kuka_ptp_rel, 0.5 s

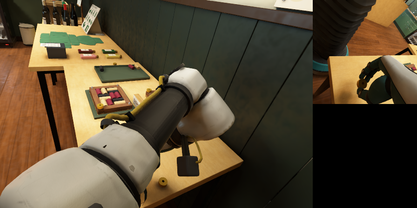R joints 7 43 83 80 -99 -99, 338 -406 75, 0 0 -100, -14 99 0, 18, tips 15 30 124, 24 63 125, 7 63 125, -9 41 57, -21 40 52. Torso joints 442. Base. Camera 103 -492 430, 81 25 -53, 38 -91 15

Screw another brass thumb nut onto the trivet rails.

PTP_REL {A1 0.37, A2 -0.32, A3 -0.30, A4 -0.38, A5 -0.27, A6 -0.02}
GRIP(3.1)
SET_ring({ring_x -0.9, ring_y 0.7, ring_z -0.4})
SET_little({little_x -0.3, little_y 1.0, little_z -0.8})
SET_base({forward 10.2, left 2.4, turn_left 2.70})
